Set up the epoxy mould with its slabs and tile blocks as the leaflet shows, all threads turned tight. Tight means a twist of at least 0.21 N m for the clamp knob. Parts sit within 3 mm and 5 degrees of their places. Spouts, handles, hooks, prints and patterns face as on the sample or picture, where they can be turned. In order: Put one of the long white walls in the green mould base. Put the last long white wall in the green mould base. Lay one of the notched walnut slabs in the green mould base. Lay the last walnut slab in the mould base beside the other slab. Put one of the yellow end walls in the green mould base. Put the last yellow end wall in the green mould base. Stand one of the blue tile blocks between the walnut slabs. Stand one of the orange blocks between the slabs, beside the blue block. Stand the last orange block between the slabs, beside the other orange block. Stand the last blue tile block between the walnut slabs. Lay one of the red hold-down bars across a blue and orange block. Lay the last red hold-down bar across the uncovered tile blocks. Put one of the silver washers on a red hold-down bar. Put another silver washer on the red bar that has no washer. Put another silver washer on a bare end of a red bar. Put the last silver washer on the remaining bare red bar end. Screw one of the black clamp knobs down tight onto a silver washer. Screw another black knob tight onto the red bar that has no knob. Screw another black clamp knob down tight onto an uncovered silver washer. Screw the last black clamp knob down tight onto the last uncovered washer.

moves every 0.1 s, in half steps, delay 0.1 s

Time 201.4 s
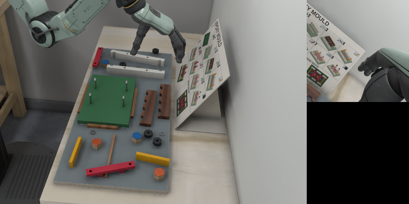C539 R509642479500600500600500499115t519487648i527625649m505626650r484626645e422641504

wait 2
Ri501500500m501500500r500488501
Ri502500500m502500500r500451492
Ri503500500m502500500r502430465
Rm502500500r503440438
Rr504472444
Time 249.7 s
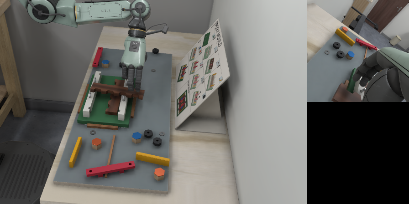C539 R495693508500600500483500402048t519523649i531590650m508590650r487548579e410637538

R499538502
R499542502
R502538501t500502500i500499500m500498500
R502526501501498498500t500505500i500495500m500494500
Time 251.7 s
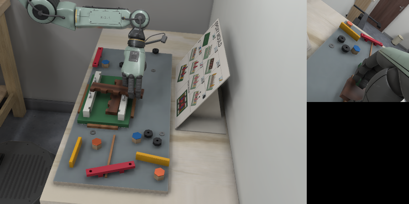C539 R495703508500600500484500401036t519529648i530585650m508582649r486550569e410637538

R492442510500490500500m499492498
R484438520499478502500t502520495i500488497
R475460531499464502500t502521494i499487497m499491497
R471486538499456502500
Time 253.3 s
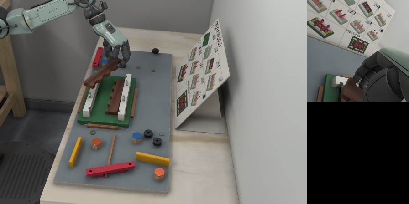C539 R473690539499600496588499453035t519529648i530585650m508581650r486551567e364656539

R470502540501454503500
R470504540501454503500
R476522529499464502500
R486540520499478502500
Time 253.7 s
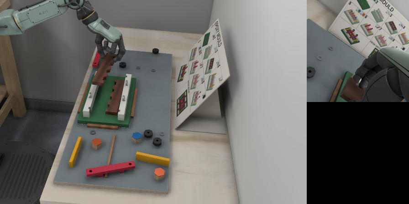C539 R466691548499600495599500486035t519529648i530585650m508581650r486551567e355657538

R494546511501490503500
R499540504502496501500
R500524500
R499508497
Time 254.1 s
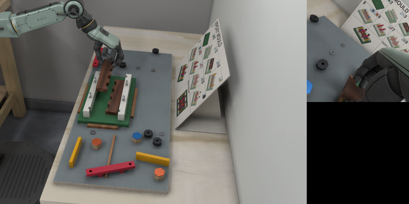C539 R465700550498600496600501494035t519529648i530585650m508581650r486551567e351657537

R498502499
R500500500
hold
hold
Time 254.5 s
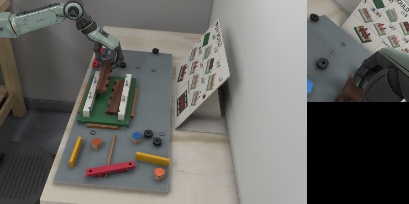C539 R465701550498600496600501494035t519529648i530585650m508581650r486551567e351657537

R497514501499502497500
R497530501497502497500
R497538501497500497500
R497536501
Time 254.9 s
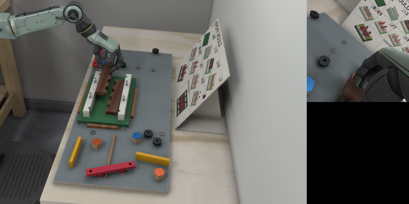C539 R464705550500600495600500493035t519529648i530585650m508581650r486551567e350657537

R498530499
R498520499t502516496i500490498m499494498
Rt501505499i500497499m500498499
Rt500499500i500501500m500501500
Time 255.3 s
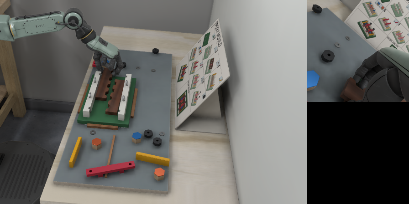C539 R464711550500600494600499493035t519529648i530585650m508581650r486551567e349657537

hold
Ri500501500m500501500
Rt500499500i500501500m500501500
Rt500497500i500503500m500503500
Ri500503500m500504500
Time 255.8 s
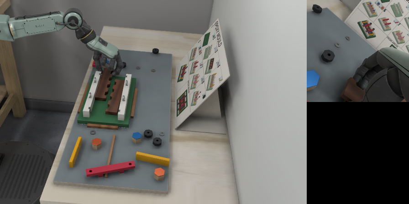C539 R464711550500600494600499493040t518527648i530587650m508583650r486551567e348657537

Ri500502500m500503500
Ri501500500m500503500r500498505
Rt501500500i501498500r500499506
R502498501r500500508
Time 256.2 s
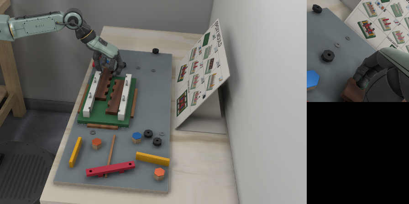C539 R464711550500600494600499493045t518524648i530590650m508587650r487550570e348657537

R505484504502496501500i500499500r500499507
R508472512502490501500t500501500i500499500m500498500r500498506
R520478531504478501500t500505500i500496500m500494500
R533494549506466502500t500508500i500492500m500491500
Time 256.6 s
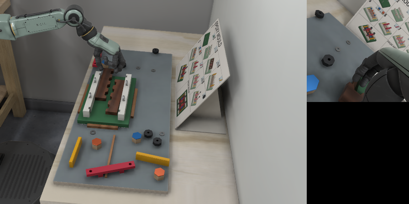C539 R465707552500600495600500499044t519525648i531588650m508587650r487549579e350657537

R537506550508464501500t500510500i500490500
R529514541506468500500t500508500i500495500m500495500
R513518511504480500500t500502500i500495500m500496500
R500516483t500502500
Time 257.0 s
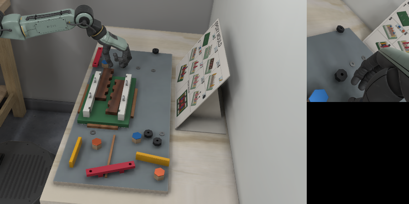C539 R472709562500600499597500523024t519535648i531579650m508578650r487548579e358657538

R496510466t500502499m500497499
R496504460t500499500m500499500
R497502458t500499500m500499500
R497500458t501507499i499495499m500496499r500500498
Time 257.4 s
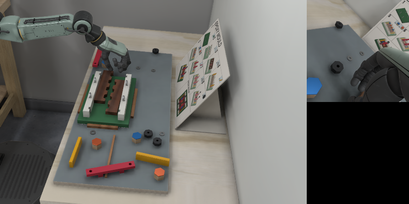C539 R472711554500600500597499525021t520536648i531576650m508575650r487548579e358657537

R496500460t501516496i499491498m499492497r500500496
R495500462t502520494i498490497m499491496
R496500466t499494502i501504501m500504501r500500502
R497500473t498486504i501508502r500500504
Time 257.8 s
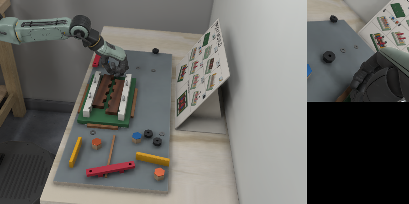C539 R471711545500600501597499524000t521552644i529567648m507567647r487548576e357657536

R499500480
R499500485
R499500491t500499500
R500500494
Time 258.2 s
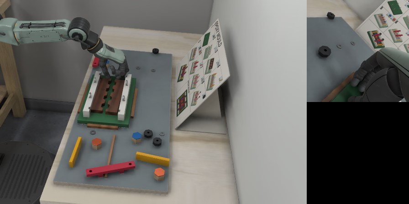C539 R470711541500600500597499524020t519536649i531576650m508575649r487548580e356657536

hold
hold
hold
R499484508
R500464513t500498500i500502500m500502500
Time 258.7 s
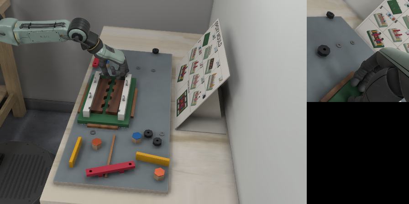C539 R470710541500600500597500524020t519537648i531576650m508575649r487548580e356657536

R499438504
R497422484499502502500
R490442447499506502500
R481474414500508500500
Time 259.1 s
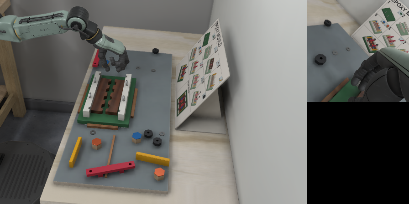C539 R470698541500600500597500524024t519535648i531577650m508577649r487548580e357657536

R476494399500510500500
R477498395499510502500
R477500397499510502500
R479500398500510500500
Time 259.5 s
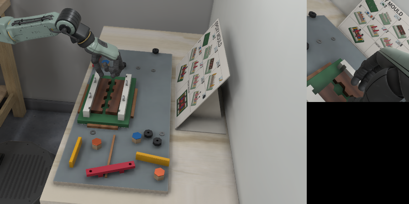C539 R465695520500600500599500517024t519535648i531578650m508577649r487548580e356657534

R477502397499510502500
R477500397497510501500
R477500397497510501500
R477500397499512502500
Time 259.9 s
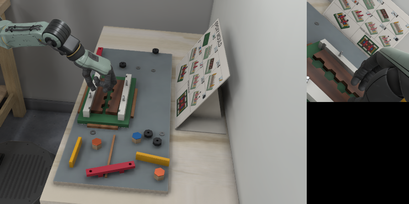C539 R461695497500600501600499510024t519535648i531578650m508577649r487548580e358657531

R479500398497512501500
R479502398498510499500
R478500400500510500500
R477500397499510502500
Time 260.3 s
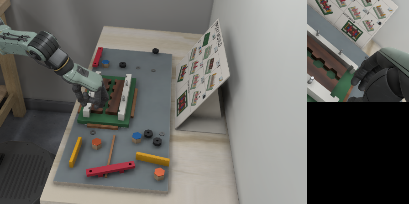C539 R455695472501600501600499500024t519535648i531578650m508577649r487548580e364655522

R477500397497510501500
R478502400497510501500
R480510407497510501500
R482518416498508499500
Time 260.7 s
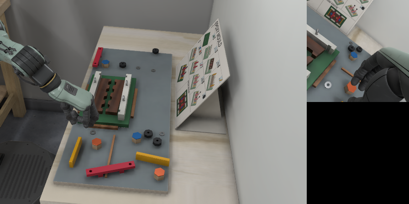C539 R451695452500600501600500494024t519535648i531578650m508577649r487548580e367653514

R488530446498506499500
R496536477
R499526497
hold
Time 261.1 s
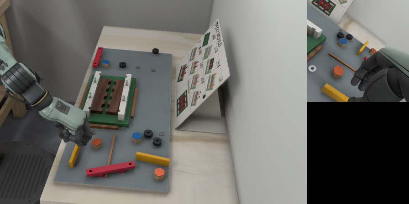C539 R448701439500600501599500489024t519535648i531578650m508577649r487548580e369651508

hold
hold
R500520496
R500538494
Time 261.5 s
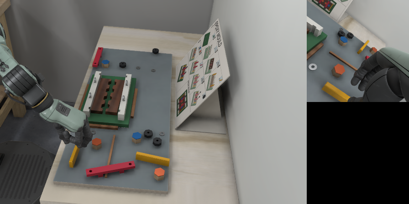C539 R448702439500600500599500489024t519535648i531578650m508577649r487548580e368651508

R501542496
R501538498t500501500i500498500m500499500
R500526500t500505500i500495500m500496500
R500512500i500495500
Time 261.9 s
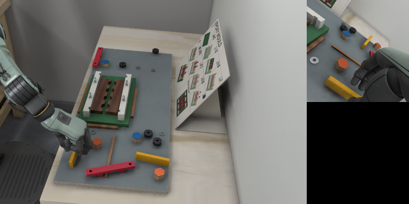C539 R448712438500600500599500489023t519535648i531577650m508577649r487548580e369651507

R500504500i500495500m500496500
Rt500503500i500495500m500496500
Rt500503500i500495500m500496500
Rt500503500i500494500m500496500
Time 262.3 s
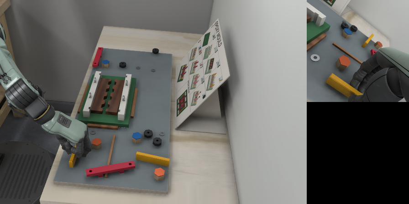C539 R448713438500600500599500489013t520540648i531571650m508572650r487548580e369651507

Rt500501500i500496500m500496500
Rt500499500i500500499m500495500
Rt500502500i499497499m500500499
Rt501507498i499496499m500499499r500500498
